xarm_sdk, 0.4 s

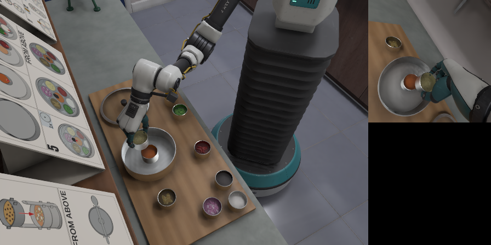R 568 -414 114, 0 0 -100, 97 -25 0, 34, tips 15 13 124, 15 80 125, 6 45 63, -10 43 56, -22 42 51. Base. Camera 1003 -101 886, -56 -20 -80, -31 95 -2
arm.set_servo_cartesian([568.1, -414.0, 113.9, 179.9, 0.2, 75.4])
arm.set_gripper_position(305)
arm.move_thumb(14.9, 13.1, 124.3)
arm.move_index(14.8, 79.7, 125.1)
arm.move_middle(6.3, 45.4, 62.6)
arm.move_ring(-9.8, 42.7, 55.8)
arm.move_little(-22.1, 42.0, 50.8)
base.move(0.0, 0.0, 0.0)

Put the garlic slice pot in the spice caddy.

arm.set_servo_cartesian([561.1, -438.8, 113.5, 179.9, 0.3, 75.0])
arm.set_gripper_position(172)
arm.move_thumb(15.8, 28.8, 122.4)
arm.move_index(16.1, 65.2, 123.3)
arm.move_middle(6.3, 45.5, 62.4)
arm.move_ring(-9.9, 42.0, 56.1)
arm.move_little(-21.8, 42.1, 50.6)
base.move(0.0, -0.1, 0.0)
